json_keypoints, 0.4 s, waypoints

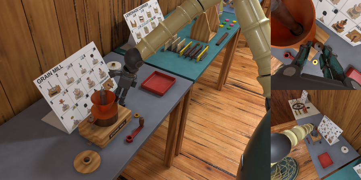R 752 -190 147, 30 4 -95, 13 -99 0, 35. Base. Camera 397 615 903, 25 -73 -63, -94 -33 0
{"arm": {"points": [716.0, -194.6, 261.0, 748.8, -162.1, 146.9, 755.7, -217.0, 146.6]}, "base": [0.0, 0.0, 0.000]}

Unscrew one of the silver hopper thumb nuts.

{"arm": {"points": [715.7, -195.7, 260.6, 750.8, -180.5, 146.4, 753.4, -200.6, 146.3]}, "base": [0.1, 0.0, 0.000]}
